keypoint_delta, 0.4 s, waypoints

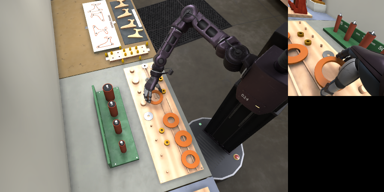R 69 964 593, 24 92 -30, -72 -3 -69, 81, tips 13 -8 104, 18 88 105, 3 89 105, -11 84 102, -24 82 89. Base. Camera 1028, 1 85 52, 100 -1 0

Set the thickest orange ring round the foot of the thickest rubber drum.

R419450516472499438446500528t500508502i500497501m500496500r500499500l500500500 B500500500
